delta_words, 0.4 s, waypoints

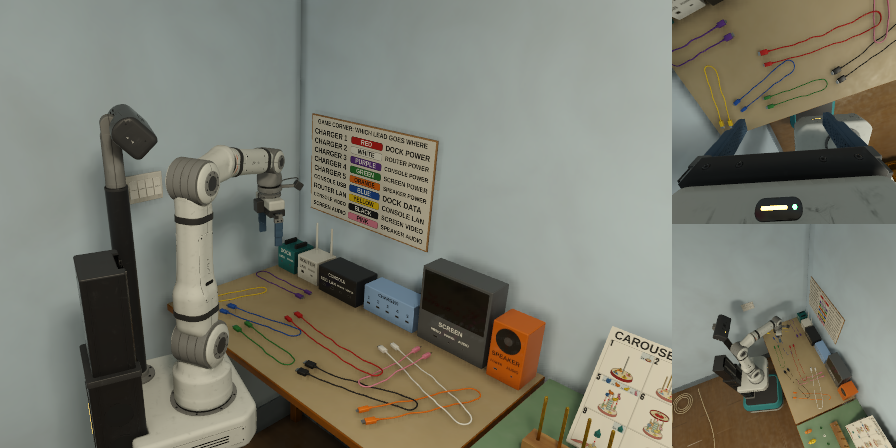R -172 631 1549, 0 100 1, 47 0 -88, 110. Base. Camera 970, 1 36 93, 100 -3 0

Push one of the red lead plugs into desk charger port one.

R right 3 down 3 away 4 tipaway 0 B510499514
